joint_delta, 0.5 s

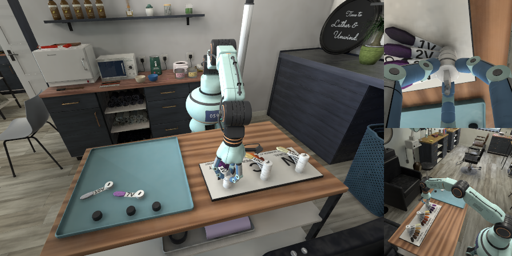R joints 13 59 50 1 66 29, 654 -151 70, 0 -1 -100, 74 -67 1, 24, tips 0 -20 146, 16 10 146, -18 11 146. Torso joints 309. Base. Camera 1083 -363 567, -83 16 -53, 22 98 -3

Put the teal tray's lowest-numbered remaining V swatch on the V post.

R500497502500500497511t500493501i507504501m494504500 B500500500
